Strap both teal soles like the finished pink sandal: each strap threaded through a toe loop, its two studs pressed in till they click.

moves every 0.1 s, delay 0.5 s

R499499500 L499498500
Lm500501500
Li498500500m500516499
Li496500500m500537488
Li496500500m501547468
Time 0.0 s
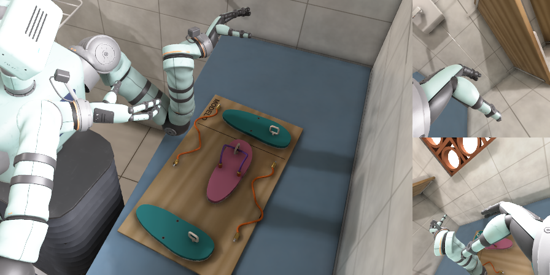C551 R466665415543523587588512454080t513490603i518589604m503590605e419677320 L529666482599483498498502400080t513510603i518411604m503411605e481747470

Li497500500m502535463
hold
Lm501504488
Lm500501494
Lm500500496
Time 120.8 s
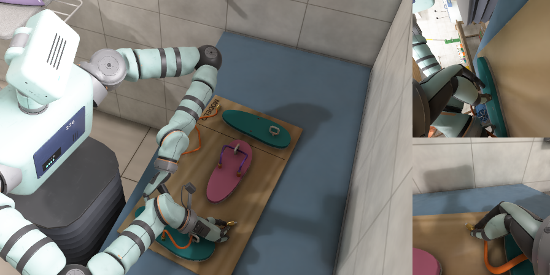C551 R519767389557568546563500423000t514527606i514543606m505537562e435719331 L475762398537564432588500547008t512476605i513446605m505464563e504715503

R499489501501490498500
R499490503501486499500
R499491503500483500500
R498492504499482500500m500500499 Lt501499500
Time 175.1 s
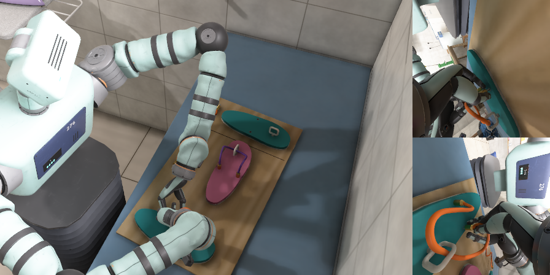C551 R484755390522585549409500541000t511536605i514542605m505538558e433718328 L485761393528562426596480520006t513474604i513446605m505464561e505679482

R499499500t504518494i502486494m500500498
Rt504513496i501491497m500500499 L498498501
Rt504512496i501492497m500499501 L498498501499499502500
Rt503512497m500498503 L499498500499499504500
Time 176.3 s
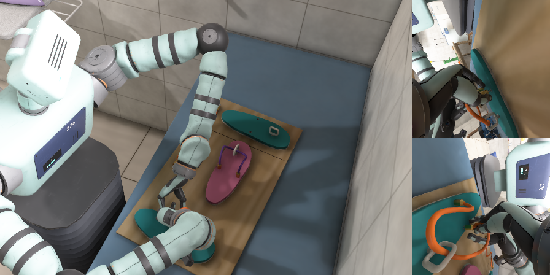C551 R484755390522584549409500541000t510537605i514543606m505537556e434718328 L485760393525562425597489524010t513476605i513444605m505464562e506682485

L500498495
L500498495500499500500
hold
hold
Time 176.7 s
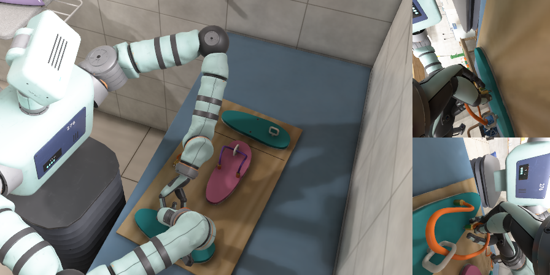C551 R484755391522585549409500541000t510537605i514543606m505537557e434718328 L485760393521562424596499527010t513476605i513444605m505464562e507685487

hold
Lt500494500i500504500
L499499500
Li500505500
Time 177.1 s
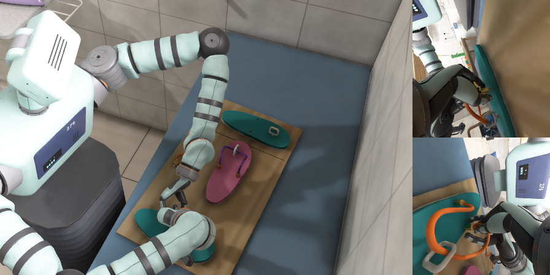C551 R484755391522585549409500541000t510537605i514543606m505537558e434718328 L485760391521562424596500527010t513476605i513444605m505464562e507686486

Lt500495500i500505500
Lt500499500i501505500
Lt501496499i501504499
Lt501490496i502509496m500500498
Lt501484494i502515494m500500497
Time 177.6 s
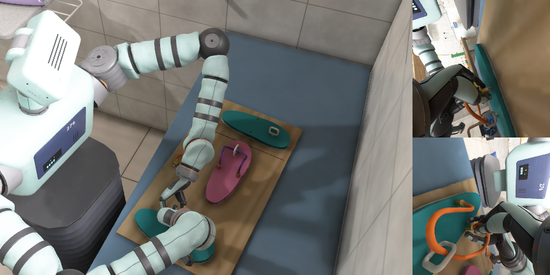C551 R484755391522585549409500541000t510537605i514543606m505537558e434718328 L485760391522562424596500527005t513473605i513447605m505464562e507686486

Li502515494
Lt502484494m500500497
Li503515494m500500497
hold
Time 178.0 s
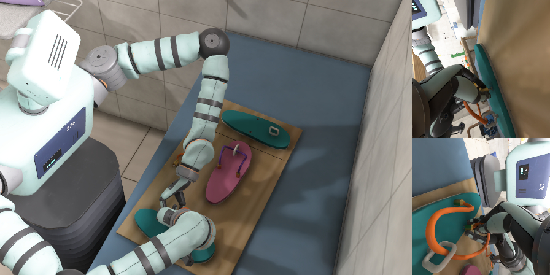C551 R484755391522584549409500541000t510537605i514543606m505537558e434718328 L485760391522562424596500527002t513471605i513449606m505464562e507686486

Lm500500497
Lt503476488i504524488
R500499501 L499499501t505466480i506533479m500500498
R500498502 Lt506465479i507534478m500500498
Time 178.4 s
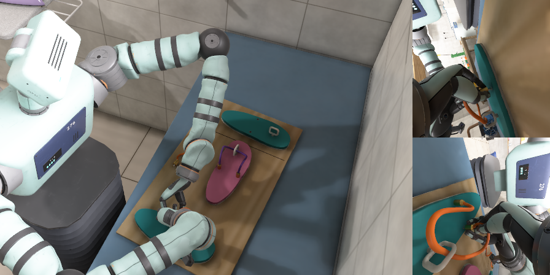C551 R484755391522585549409500541000t510537605i514543606m505537558e434718328 L485760391522562424596500527000t513470604i513450605m506464559e507686486

R500498502 L499499501m500499498
Rt503512496 L499500501
Rt503513496i501489496 L500501500m500499499
Rt504514495i502488495 L500502500
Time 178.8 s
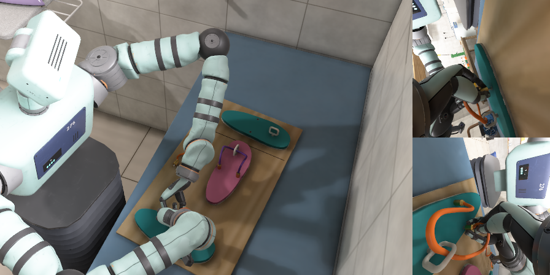C551 R484755391522584549409500541000t510537605i514543606m505537558e434718328 L485760391522562424596500527000t513469604i514450605m506464555e507686486

Rt504516495i502487495 L499502499
Rt504517494i502486494m500500499 L500503499
R500498500t504518494i502485494m500500498 L500503499
Rt505519493i503484493
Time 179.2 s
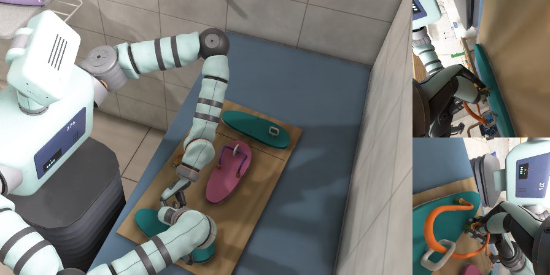C551 R485755391522585549409500541000t510537605i514543606m505537558e434718329 L485761391521562424596500527000t513468604i513451605m506463553e507686486

Rt504520492i502483492m500500498 L500503499
Rt505521492i503482492m500500498
R499498500t505522491m500500498
Rt506523491i504481491m500500498
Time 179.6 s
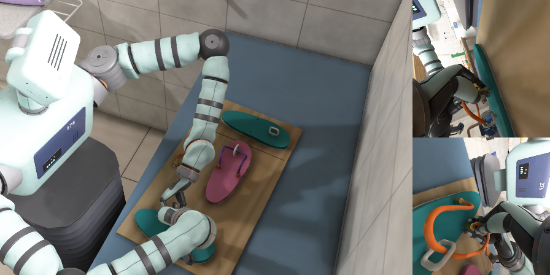C551 R485755391522585549409500541000t510537605i515543605m505537558e434718329 L485761391521561424596500527000t512468604i513450605m506462553e507687486

Rm500500498
Rm500500498
hold
Rm500500498
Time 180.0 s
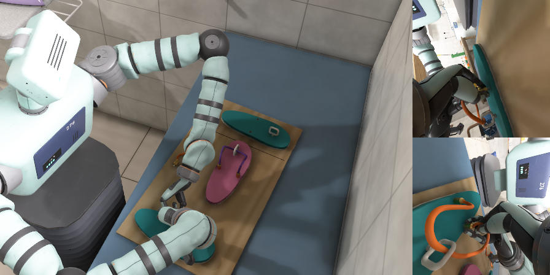C551 R485756391522584549409500541000t510537605i515542605m505538556e434718329 L485761391521561424596500527000t512468604i513450605m506462553e507687486

R499497499
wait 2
L500503499
hold
L500504498
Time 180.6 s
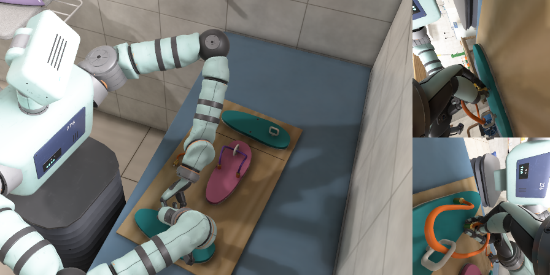C551 R485756391522584549409500541000t509537605i514542605m505538554e434718329 L485761391521561424596500527000t512468604i513450605m506462553e507687486

L501505498
hold
hold
Lt509467480
hold
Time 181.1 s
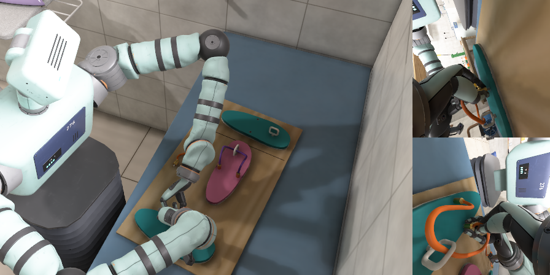C551 R485755391522584549409500541000t509537605i514542605m505538553e434718329 L485761391521561424596500527000t511468604i513450605m506462553e507687486

hold
hold
L500503499500500499500
L500503499498500499500
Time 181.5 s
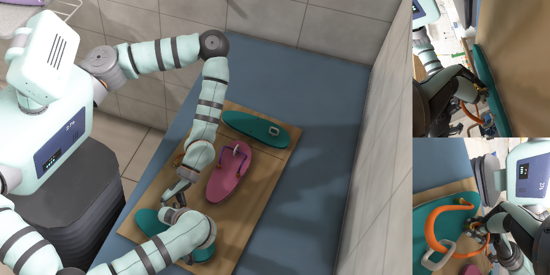C551 R485756391522584549409500541000t509537605i514542605m505538553e434718329 L485762391521561424596500527000t510468603i513450605m506462553e507688486

L500503499497500499500
L499503500496500498500t510466479
L499502500495500498500
L499502501495500498500
L499502501496500498500
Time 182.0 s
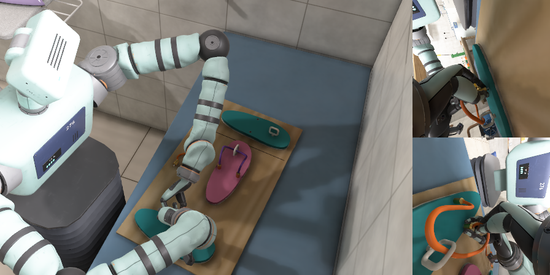C551 R485756391522584549409500541000t509537605i514542605m505538553e434718329 L485762391521561424596500527000t511468603i513450605m506462553e507688486

Rt506523491 L499502500497500499500
R499496499t505515494i502488494m500499501
Rt504501499i500500499m500498504 L499501500
Rt503488500i498509500m500499507
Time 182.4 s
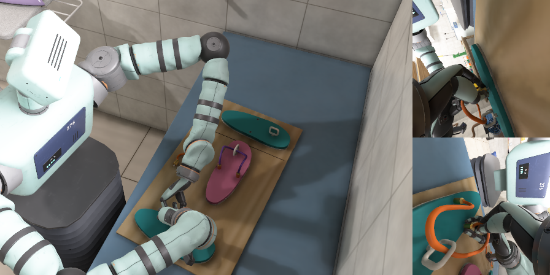C551 R485756391522584549409500541000t509537605i514542605m505538553e434718329 L485762391522556420596500527000t512468604i513450605m506462553e508693490

Rt502488500i495510500m500500505
Rt502489499i497509500m500500505
Rt500496499i498504500
hold
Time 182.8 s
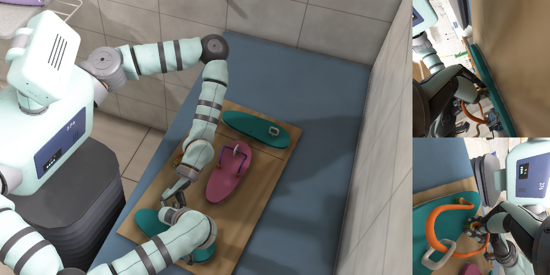C551 R485755391522584549409500541000t510537605i516542605m505538553e434718329 L485762392523551417596501527000t512468604i513450605m506462553e508696492

Rt500501500m500500501
hold
hold
R499498500499503501500i500502501
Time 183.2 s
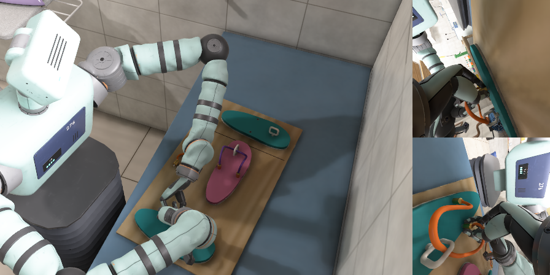C551 R485755391522584549409500541004t513527605i513551605m505537560e434717329 L485762392523551417596500527000t512468604i513450605m506462553e508696492

R498498500498506501500
R498498501498508502500
R498498500498511503500
R498499500497513503500e495496494
R499499500496514503500i499503500
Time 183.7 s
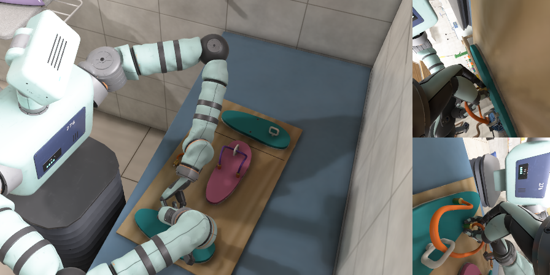C551 R485755391522585548409500542004t513527604i513551605m505537562e434717329 L485762392523551417596500527000t512468604i513450605m506462553e508696493

R499498500496514504500
R498499501497513504500
R498499500497513503500i499503501
R498498500497514503500
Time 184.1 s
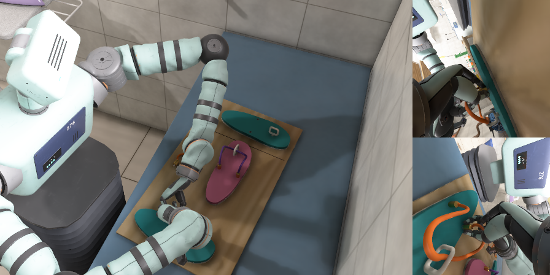C551 R485755391526587542416498555004t513527604i513551605m505537562e432717327 L485762392523551417596500527000t512468604i513450605m506462553e508696493

R499498501497514503500
R499498501497513503500
R499499501497512503500
R499499500497511503500 Lt510466479
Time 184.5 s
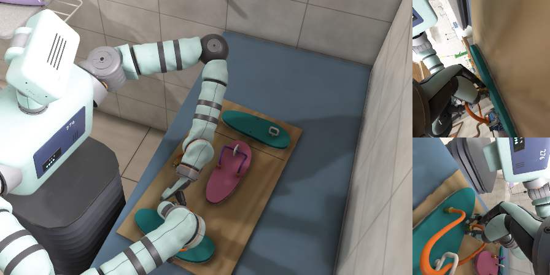C551 R485755391528591531430498571004t513527604i513551605m505537562e430715324 L485762392523551417596500527000t512468604i513450605m506462553e507696493

R499498500498509502500
R499499500499505501500i499503500
R499499500499502501500
hold
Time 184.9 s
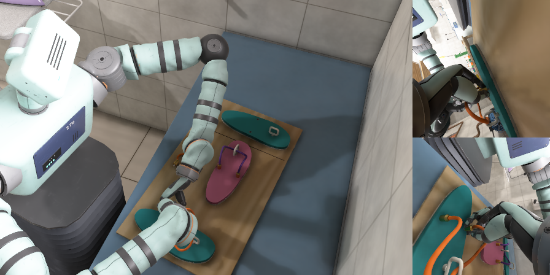C551 R485754390529594520446499584004t513527604i513551605m505537562e428713322 L485762392523551417596500527000t512468604i513450605m506462553e507696493

hold
hold
Rt500502500i500500501
Rt500504500i501496500
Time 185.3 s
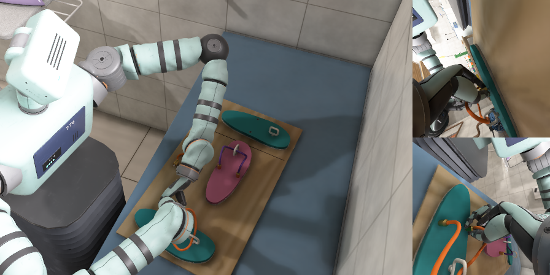C551 R485754390528595514456500590005t513527604i513552605m505537562e427711321 L485762392523551417596500527000t513468604i513451605m506462553e507696493

R499499500500501500500i501495500
Rt500504500i501494500
Rt500504500i500495500
Rt500504500i500494499
Rt500505500i501494499
Rt500506500i501493499
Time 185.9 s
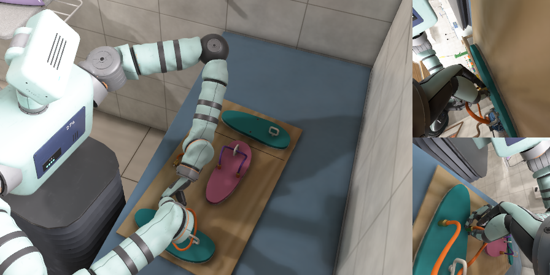C551 R485754390528595513456500590003t513528604i513551606m505537563e428711321 L485762392523551417596500527000t514468604i513451605m506462553e507696493

Rt500505498i501494498
Rt501512496i502487496m500500498
Rt502518493i504480492m500500497 Lt506466479
Rt502520492i504479491
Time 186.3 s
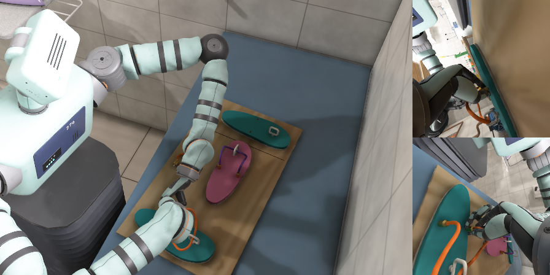C551 R485754390528595513457500590000t513531605i513546606m505537562e428711321 L485762392523551417596500527000t514468604i513451605m506462553e507696493

Rm500500497
hold
Rm500500497
hold
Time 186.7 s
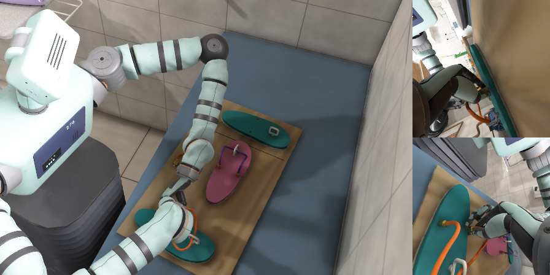C551 R485754390528595513457500590000t513531605i514546606m505537562e428711321 L486762392523551417596500527000t514468604i513451605m506462553e507696492

Rm500500497
R499500500t502524490i504477489
R499502500t504533483i507469481m500500498
R499504500t504534482i507467480m500501498
R500506499
